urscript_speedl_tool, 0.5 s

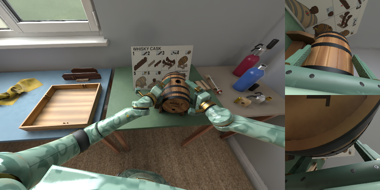R 254 393 367, -33 16 93, -29 -96 6, 110. L 119 391 387, 61 17 78, 31 -95 -4, 110. Base. Head 8 50. Camera 1306, 0 77 64, 100 0 0

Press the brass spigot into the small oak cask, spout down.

speedl(in_tool([-0.068, -0.001, -0.038, 0.01, 0.00, 0.00]), a=5) # right
rq_move(0) # right
speedl(in_tool([0.068, -0.002, -0.042, 0.02, 0.02, 0.01]), a=5) # left
rq_move(0) # left
set_base([0.000, 0.000, 0.000])
set_head([0.00, 0.00])
